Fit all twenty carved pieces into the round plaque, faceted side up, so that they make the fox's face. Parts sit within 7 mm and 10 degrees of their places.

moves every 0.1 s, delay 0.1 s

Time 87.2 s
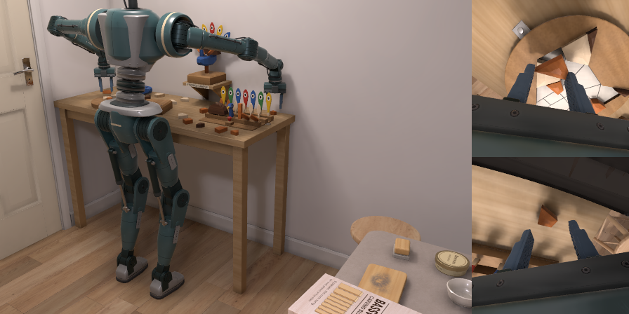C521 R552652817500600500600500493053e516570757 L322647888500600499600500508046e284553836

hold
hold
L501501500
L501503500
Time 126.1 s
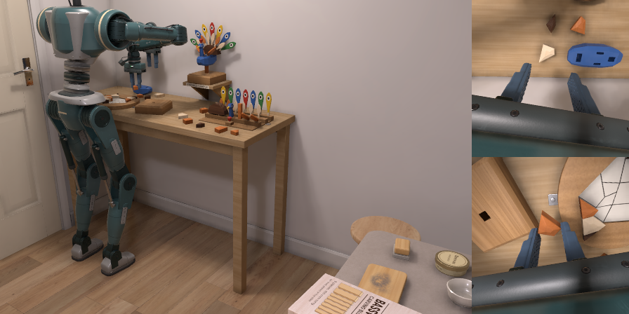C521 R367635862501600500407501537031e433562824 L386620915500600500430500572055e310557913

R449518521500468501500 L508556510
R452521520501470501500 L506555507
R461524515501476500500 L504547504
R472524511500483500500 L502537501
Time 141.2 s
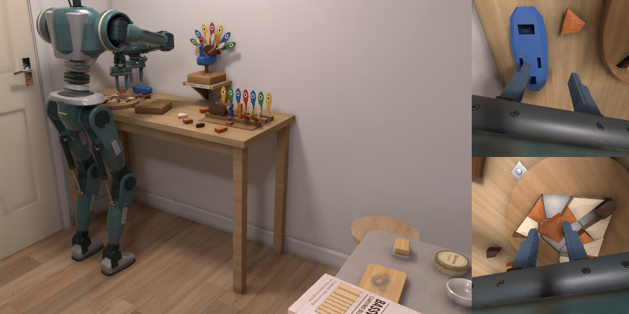C521 R346641874500600499414500449035e412572841 L356641930500600500424500435056e283572918

R471510533501477500500
R483513521501486500500
R493514510501493501500
R499510503
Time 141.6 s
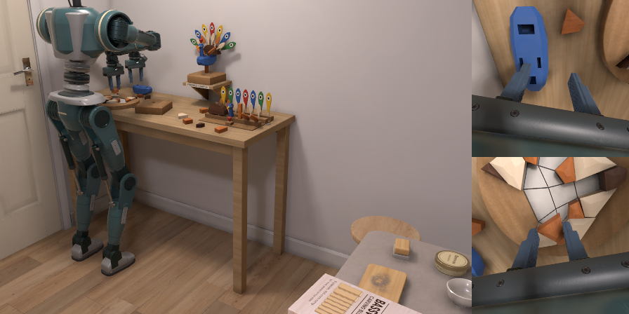C521 R334644888501600499435500424035e396573849 L356641930500600500424500435056e283572918

hold
R500501500
hold
hold
R501502500
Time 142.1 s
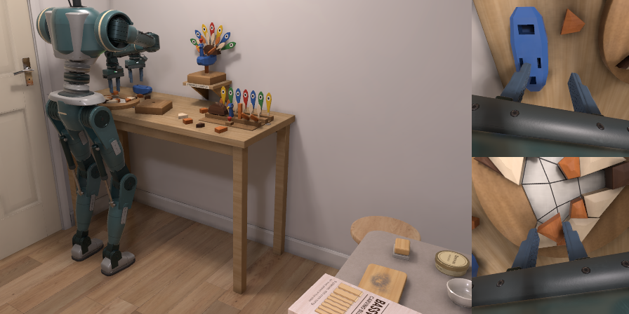C521 R333647889500600500437500422035e395574849 L356641930500600500424500435056e283572918

R501504501
R502505502500501499500
R501505502
R501506501
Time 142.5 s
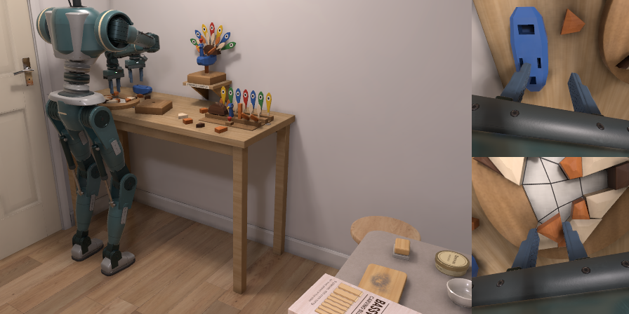C521 R334648889500600500436500423035e395575849 L356641930500600500424500435056e283572918

R500506500
R500506500
R500505500
R500505500
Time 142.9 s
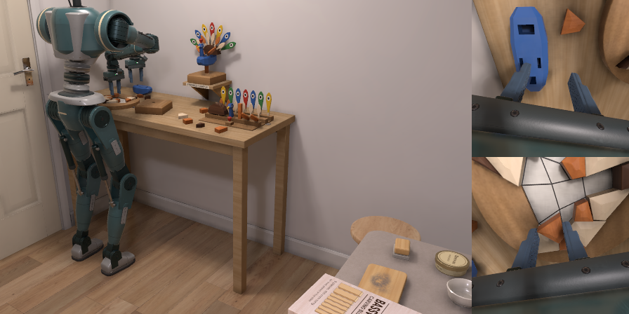C521 R334651890501600500436501423035e394576849 L356641930500600500424500435056e283572918

R500504501
R499503501
R499501501
hold
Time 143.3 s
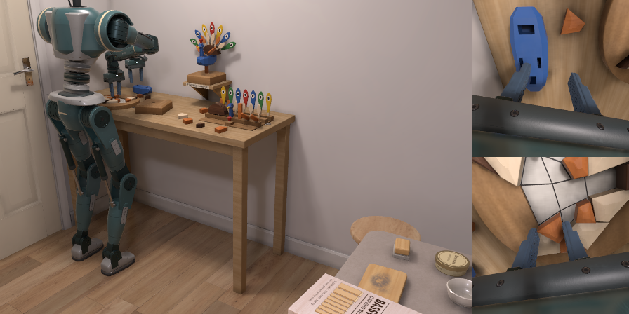C521 R334652890501600500436501423035e393577849 L356641930500600500424500435056e283572918

hold
R500500500500500501508
hold
hold
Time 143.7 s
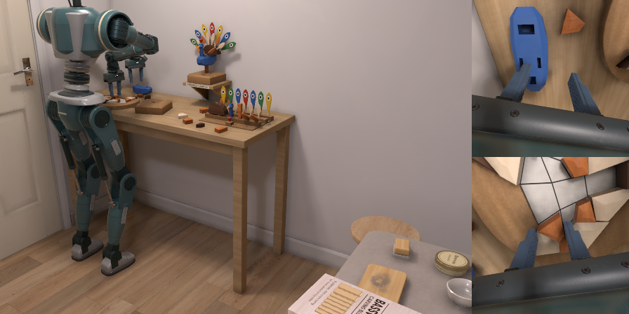C521 R334652890500600500436500423043e393577849 L356641930500600500424500435056e283572918

hold
hold
R500497500
R500494500500500499523
R501492500
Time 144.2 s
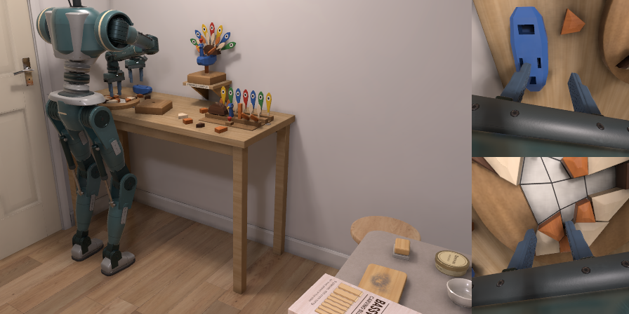C521 R334652890500600500436500423043e394577849 L356641930500600500424500435056e283572918

R504491497500499500500
R516490488500495500500
R527490479499491500500
R538493470499487500500
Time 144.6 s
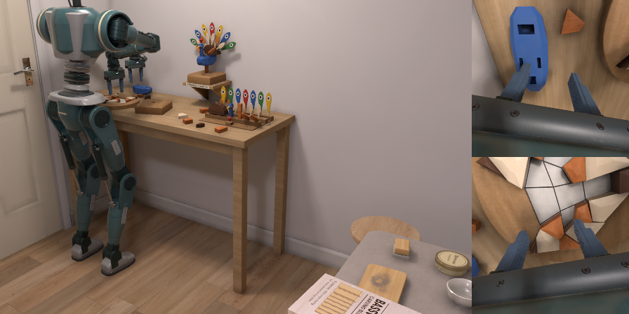C521 R336648888500600500438501421066e397574848 L356641931500600500424500435056e283572918

R545496465500485501500
R547498463500484501500
R547499463499484500500
R547500463499484499500
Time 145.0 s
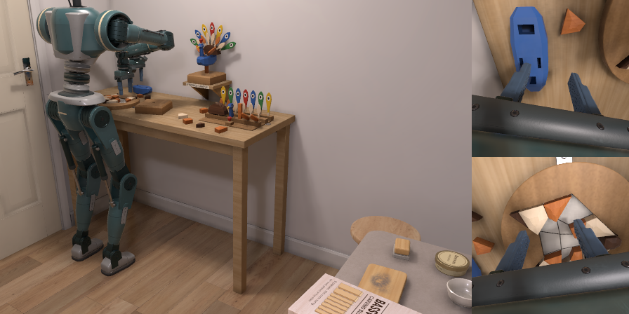C521 R354646874500600501456500410066e417570838 L356641930500600500424500435056e283572918

R548500463499483500500
R547500463500483500500
R547500463500484500500
R547500463499484500500e529483451
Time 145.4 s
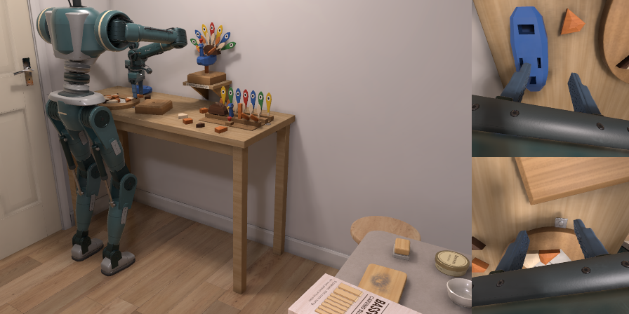C521 R374646858500600500479500402066e434565821 L356641930500600500424500435056e283572918

R547500463499484500500e525482448
R546500463500484500500
R547500463500484500500
R547500463500484500500
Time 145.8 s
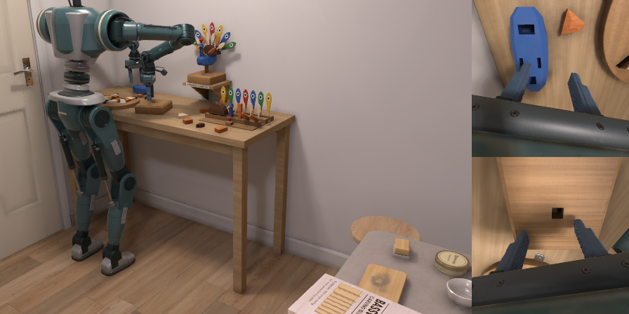C521 R394646843500600500503500400066e445559798 L356641931500600500424500435056e283572918

R547501464500484500500e504495432
R546502464500483500500e497502430
R547502464499483499500e492502433
R547503464499484499500
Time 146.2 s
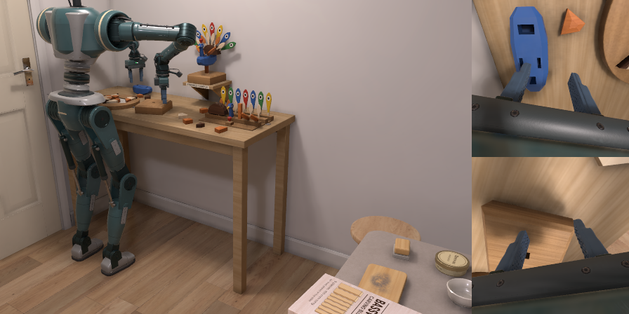C521 R414646827499600501526501403066e447556769 L356641930500600500424500435056e283572918

R544505467500485499500
R537509471500487500500
R528511478500490500500
R517511487500494499500
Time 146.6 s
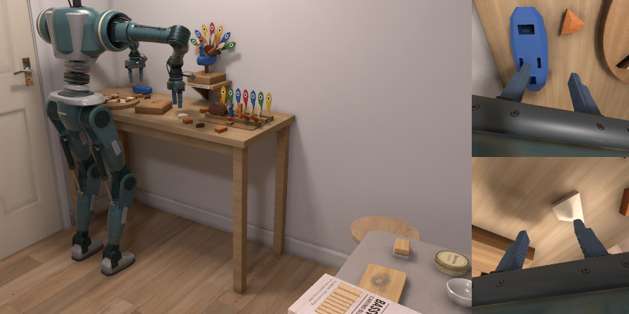C521 R432648813500600500546500411066e442556748 L356641930500600500424500435056e283572918

R508509494500497499500
R503505498
hold
hold
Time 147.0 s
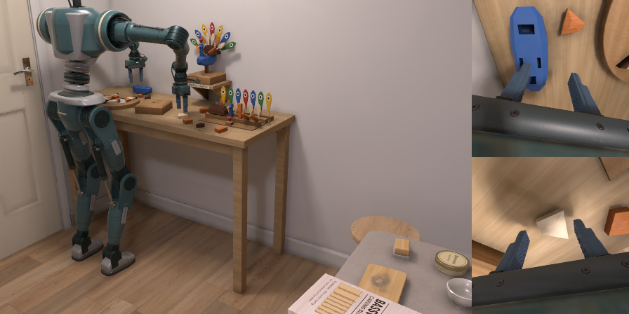C521 R437652809500600500551500414066e440557745 L356641930500600500424500435056e283572918

hold
hold
R499500501
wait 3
R502504499
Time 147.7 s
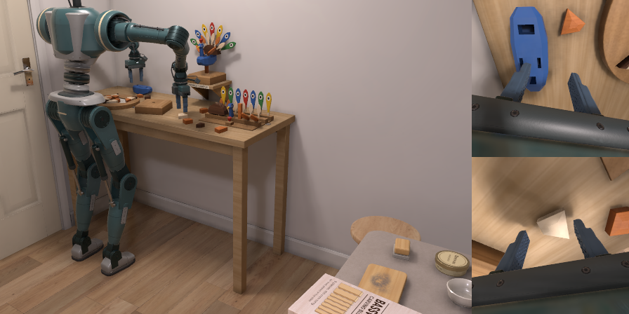C521 R436652809500600500551500414066e441557746 L356641930500600500424500435056e283572918

R503509499
R502512499
R501511499
R501508500
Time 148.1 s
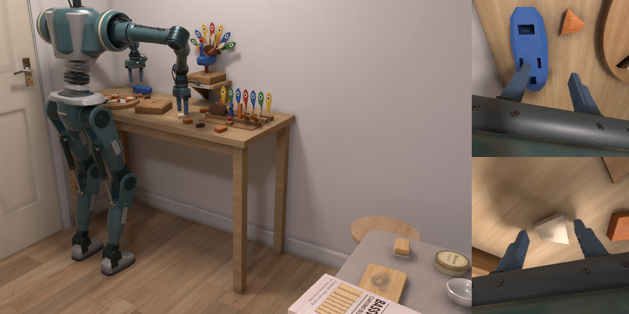C521 R437656809500600500551500414066e441557747 L356641930500600500424500435056e283572918

R501505500
hold
R500501500500499500476
R500500500
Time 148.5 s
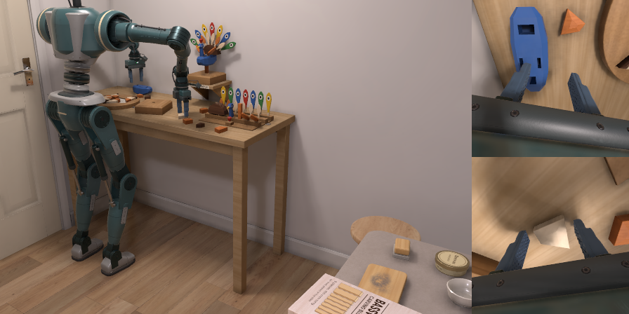C521 R437658809500600500551500414066e442558748 L356641930500600500424500435056e283572918

hold
hold
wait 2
R500499500
R499492500
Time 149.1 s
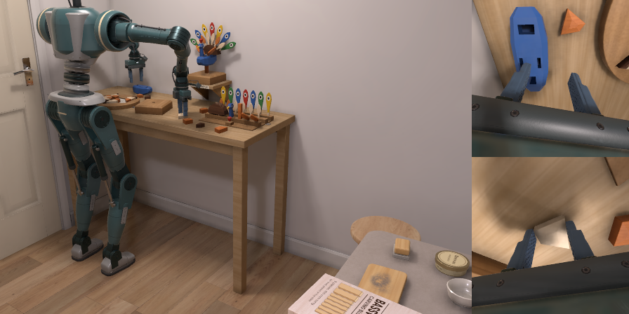C521 R437658809500600500552500414045e442558748 L356641930500600500424500435056e283572918

R497484502500501500500
R488476509500503500500
R476473517500504500500
R463475524499506500500
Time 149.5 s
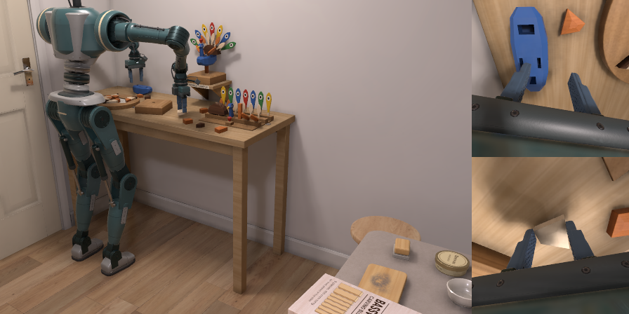C521 R435652810500600500550500413045e441557746 L356641930500600500424500435056e283572918

R455481529499508500500
R451486532500508500500
R450490533500508501500
R449493533500509501500
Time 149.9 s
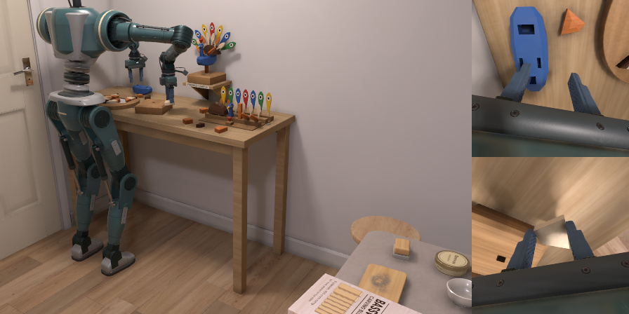C521 R418643822501600500541499409045e446557759 L356641930500600500424500435056e283572918

R449495534500509500500
R450497533500509500500
R450498533500509500500e490510569
R450499534500509500500
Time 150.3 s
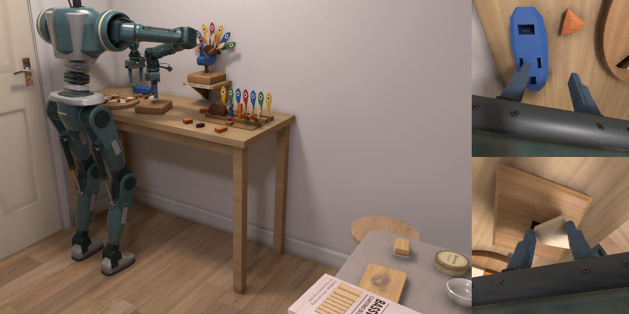C521 R396640836501600500530499404045e447562787 L356641930500600500424500435056e283572918

R449499534500508500500
R448500534501506501500
R449501534501504501500
R451503533
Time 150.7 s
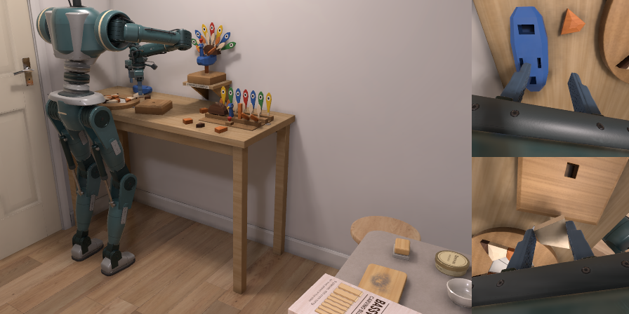C521 R375640851501600500518499402045e438567815 L356641931500600500424500435056e283572918

R452505532
R458508527
R467511522
R480512514
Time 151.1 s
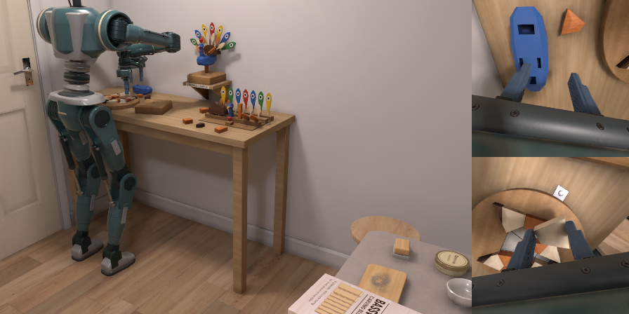C521 R355642864500600499517499401045e422573833 L356641931500600500424500435056e283572918

R491511507
R497506502
R499502500
hold
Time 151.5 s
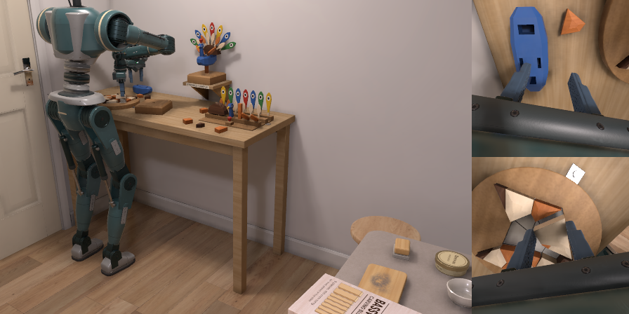C521 R349646868500600500517500401045e416576837 L356641930500600500424500435056e283572918

hold
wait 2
R501500499
hold
hold
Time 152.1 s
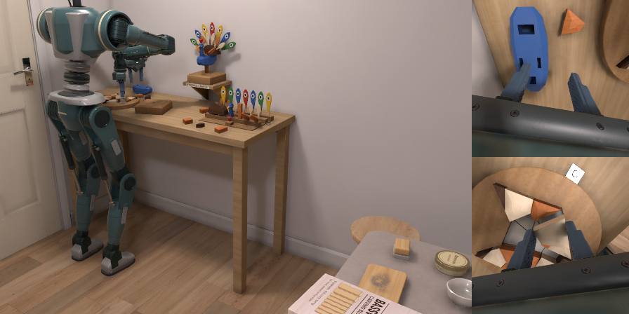C521 R349647868500600500517500401045e416576837 L356641930500600500424500435056e283572918

hold
R500501500
R501504500500499500500
R501505499500498500500
R501506499
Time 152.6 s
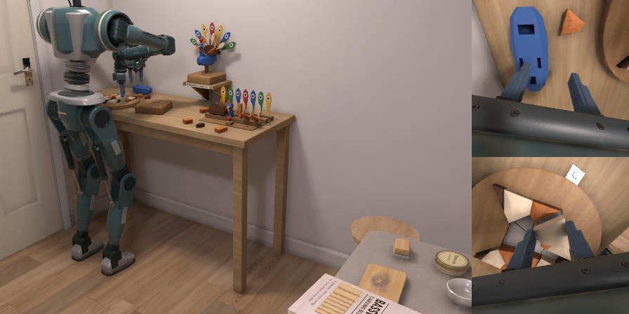C521 R349648867500600500518500402045e416576837 L356641930500600500424500435056e283572918

R500506499
R500506500
R500505500
R500505501
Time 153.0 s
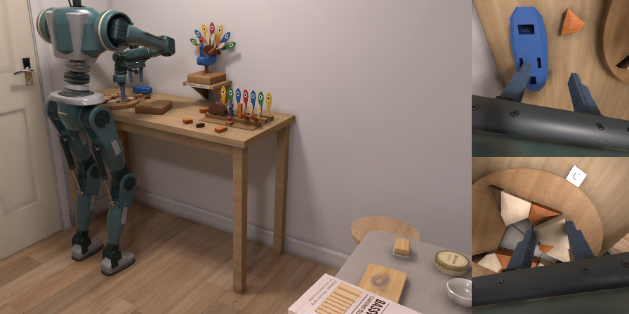C521 R350650867500600500518500402045e416577837 L356641930500600500424500435056e283572918

R499504503
R499503502
R500503501
R500504500
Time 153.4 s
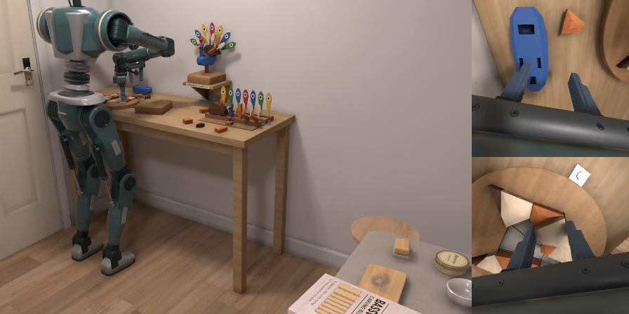C521 R349652868500600500519500402045e415578837 L356641930500600500424500435056e283572918

R500503500
R500502499
hold
hold
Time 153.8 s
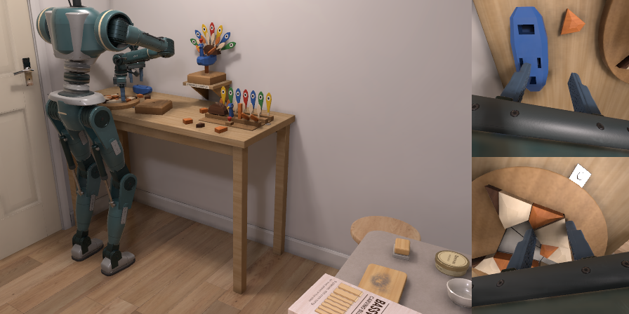C521 R349653868500600500519500402045e415579837 L356641930500600500424500435056e283572918

hold
R500501500500500500508
hold
hold
R500500500
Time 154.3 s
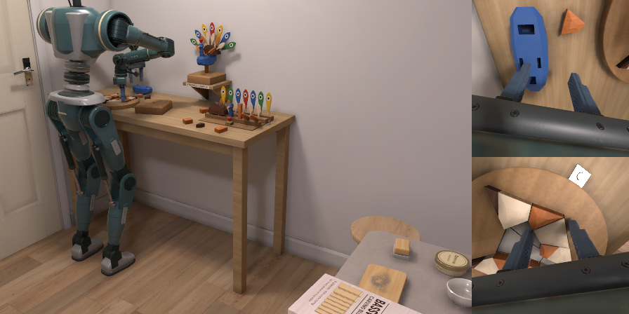C521 R349653868500600500518500402053e415579837 L356641930500600500424500435056e283572918

R500499500 L500500500500501500500
R500497500 L501500498500504500500
R500494500500500500491 L503500496500510499500
R501492499 L505500492500518499500
R504491497 L507500490500526500500
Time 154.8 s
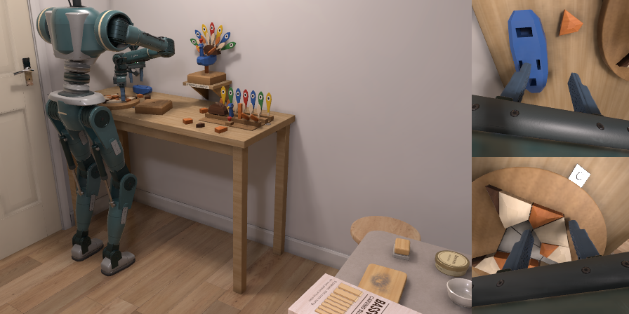C521 R349652868500600500518500402053e415578837 L357641930500600500420500440056e283572918

R514491487 L508501487500531500500
R526491476 L509502486500534500500
R538493466 L509504486500535500500
R543495461 L509505487500534500500
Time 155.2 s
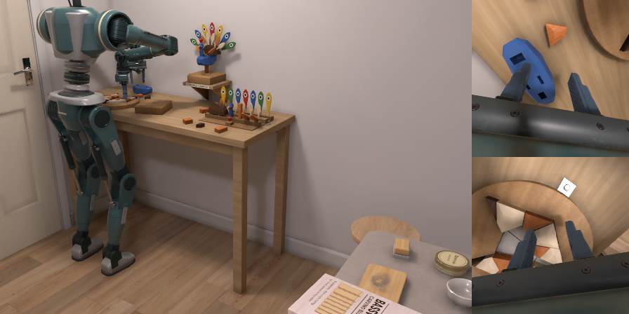C521 R355648862500600500519500402044e422576832 L360642925500600500402500479056e286571918

R545497459499501500500e539485454 L509508487500533500500
R546498459 L508511487500531500500
R545498458 L507516489500526500500
R545499458500501500500 L505519492499520500500
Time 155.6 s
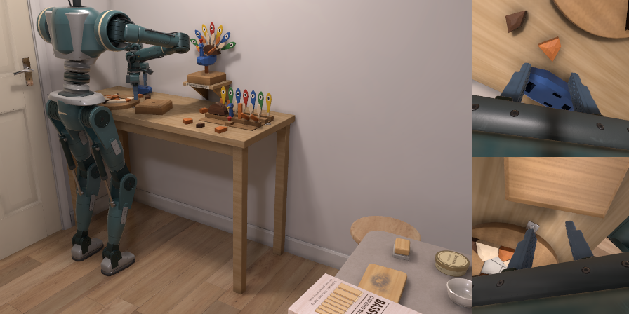C521 R374646846500600500518500402044e438570813 L364645919500600500404500527056e290572917

R545499459 L503517496499511500500
R545500459 L501513498500504500500
R545500459499501499500 L500507500
R545500459
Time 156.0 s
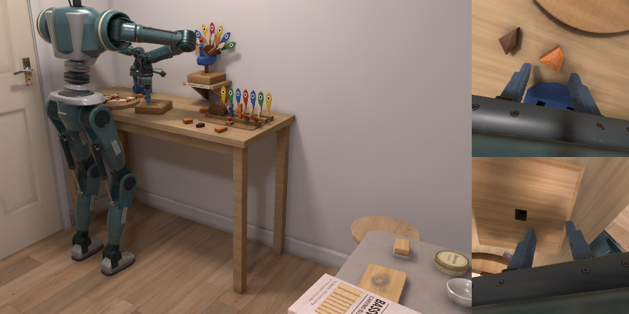C521 R393646828500600500517500401044e447564783 L365652917500600500411500545056e293575916

R546500459500501500500
R547501459
R545501459
R545501460500501499500 L500500500
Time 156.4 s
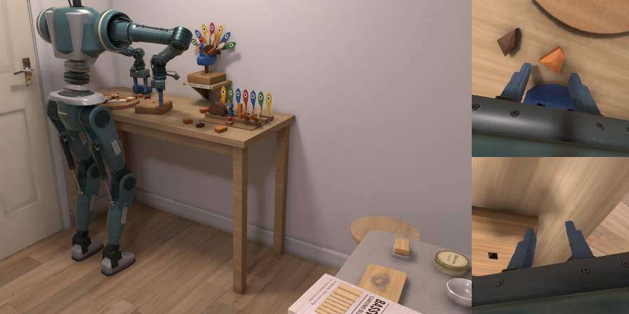C521 R412646810500600500516500401044e442558749 L365653917500600500410500545056e293576915

R546501459
R547502458
R547503459 L500500500500501500500
R546504459499501500500e478496476
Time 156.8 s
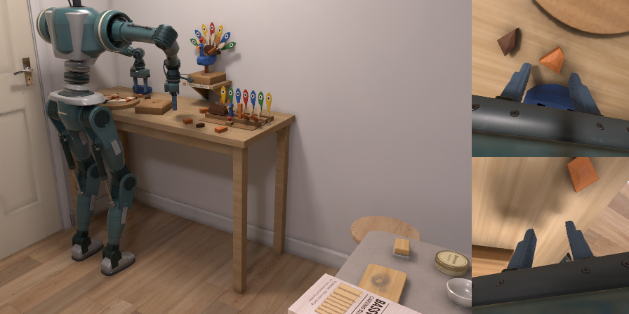C521 R432646793500600501515501401044e429554727 L365652917500600500410500545056e293576915

R545504460e482498483
R543505461e487498488
R538507466500500499500e493498493
R531508472
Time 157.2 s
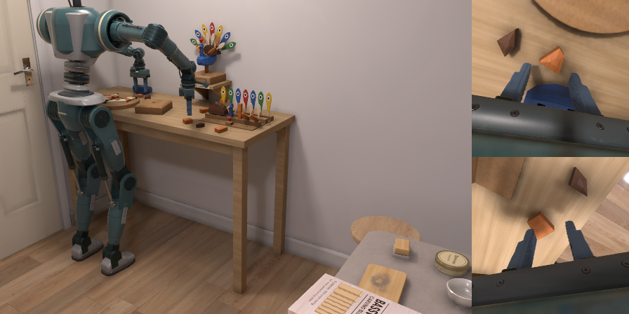C521 R450648775500600500514500401044e421552720 L365652917500600500411500545056e293576916

R521508481
R511508490
R504505497
R501502499
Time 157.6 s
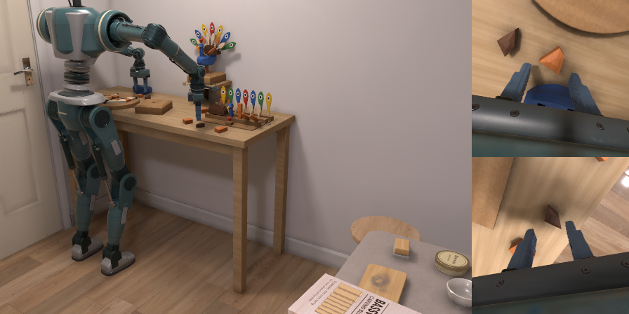C521 R460652767500600500514500401044e421552720 L365653917500600500411500545056e293576915

hold
R500500500
L500501500
L501504499500499500500
L501508499
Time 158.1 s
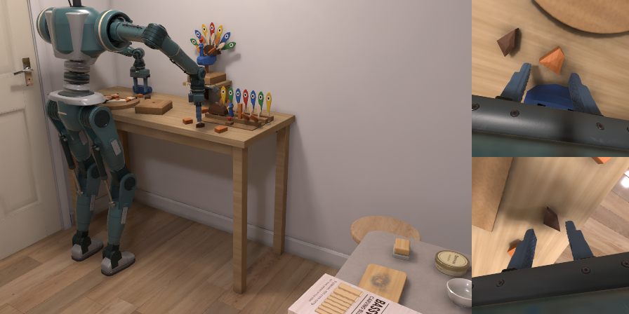C521 R460652766500600500514500401044e421552720 L365653917500600500411500545056e293576915

L501510499
L500510500
L500508499
L500505500
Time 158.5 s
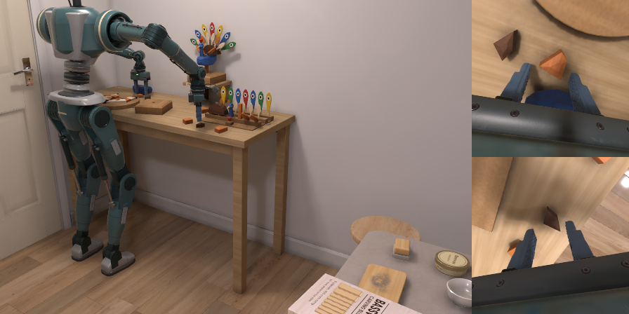C521 R460652766500600500514500401044e421552720 L365657917500600500410500545056e294578915

L500502500
L500501500500500500477
hold
hold
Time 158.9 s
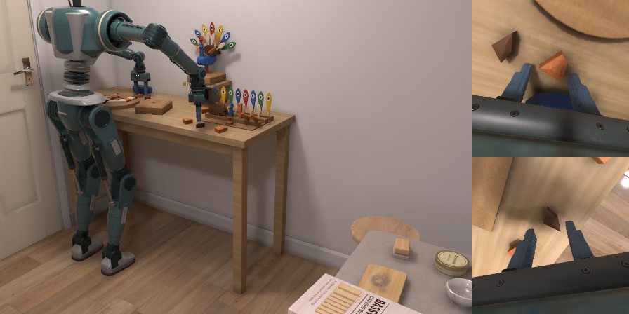C521 R460652766500600500514500401044e421552720 L366658916500600500410500545050e294578914

hold
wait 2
L500499500
L500493500
L499485499500498500500
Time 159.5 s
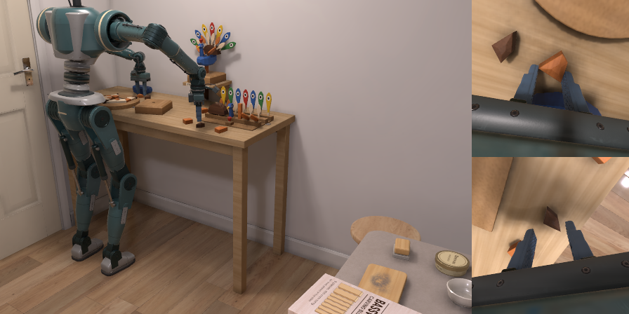C521 R460652766500600500514500401044e421552720 L366658916500600500410500545036e294578914

L497476495500492500500
L494471488500485500500
L491473481500477500500
L487480475500470500500
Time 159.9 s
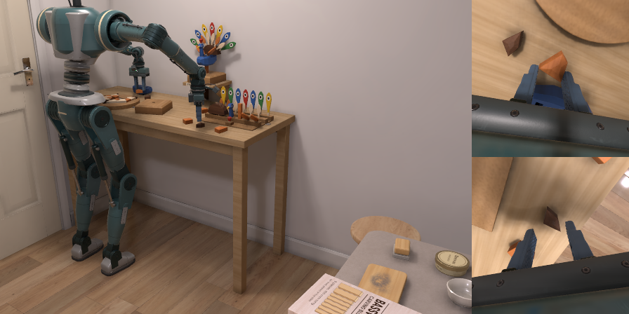C521 R460652766500600500514500401044e421552720 L364649914500600500406500534036e291574916

L486486473500467500500
L486491473500466501500
L486495473500465501500
L487497472500465500500
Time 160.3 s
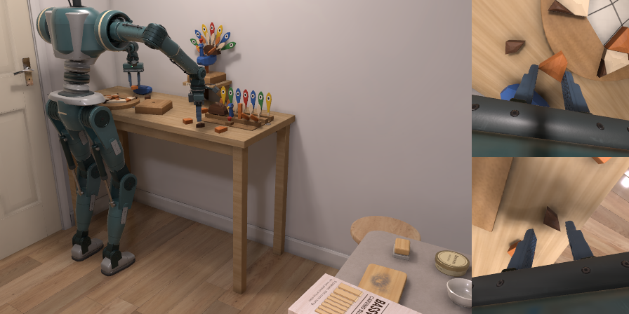C521 R460652766500600500514500401044e421552720 L359642903500600500401500489036e285573917

L486499472499465500500
L486500472499465500500
L486502473500466501500
L487504474500467501500
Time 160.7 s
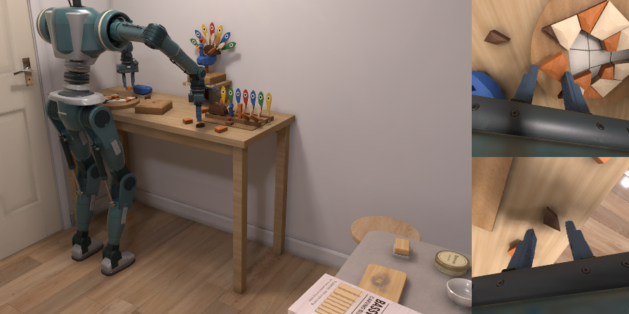C521 R460652766500600500514500401044e421552720 L353641891500600500418500442036e282577917

L489508477500472500500
L492511483500478500500e497510497
L494513489500486500500e499507497
L497511494499493500500
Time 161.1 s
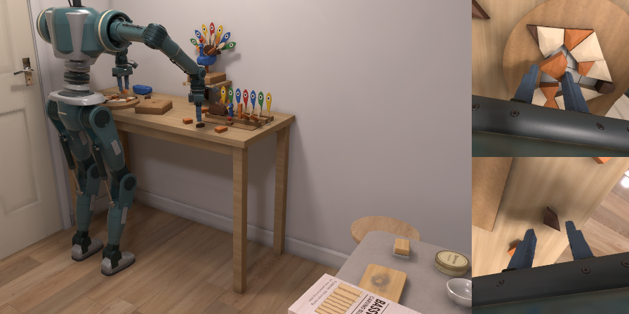C521 R460652766500600500514500401044e421552720 L348644882500600500448500415036e280582915

L499507498
hold
hold
hold
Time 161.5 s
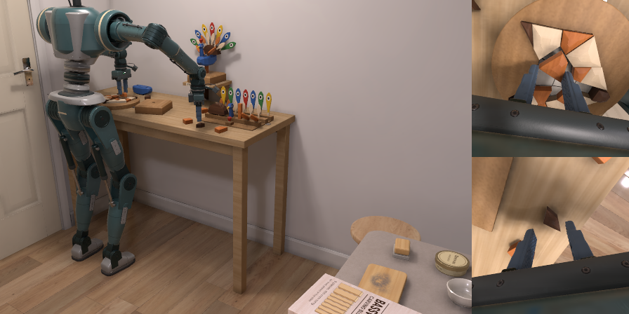C521 R460652766500600500514500401044e421552720 L347648880500600499453499412036e280583915

R500501500
R501503499 L501502501501499500500
R501505499 L501504501
R501506499 L500505501500499500500
R501505500 L500505500
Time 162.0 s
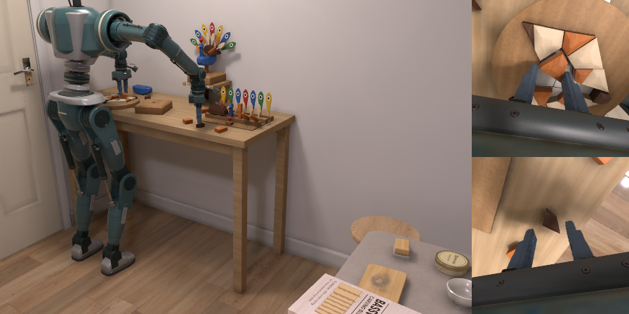C521 R460654766500600500514500401044e422552720 L347649881500600500454500411036e280584914

R501504500 L500505500
R501504500 L500505500
R500504499 L500506500
R500504500 L500506500
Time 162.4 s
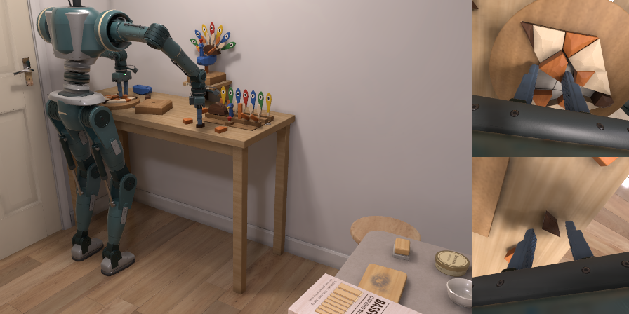C521 R461655766500600500514500401044e423552722 L347651881500600500455500411036e280584914

R500504500 L500506500
R500504500 L500505500
L501503499
R500500500 L500500500
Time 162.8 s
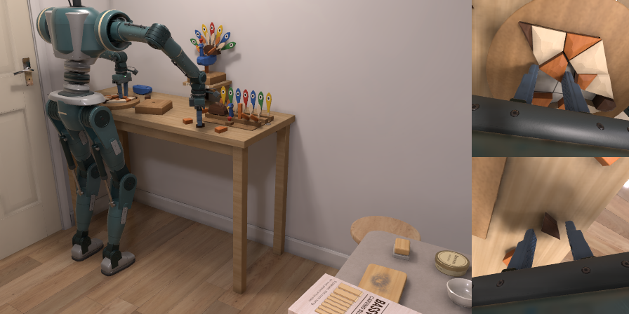C521 R461657766500600500514500401044e424553722 L347653881500600500455500411036e280585914

hold
hold
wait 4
R501500501 L500501500
hold
